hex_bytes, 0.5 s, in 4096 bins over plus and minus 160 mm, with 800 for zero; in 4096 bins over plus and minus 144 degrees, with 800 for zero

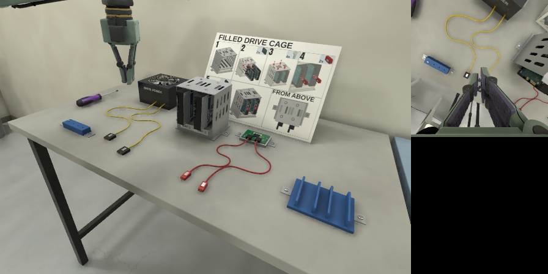R -216 198 655, 0 100 0, 100 0 3, 4. Base. Camera 368, 2 51 86, 100 -4 0

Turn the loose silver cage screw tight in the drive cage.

83EE176F2803802546FCC800800800
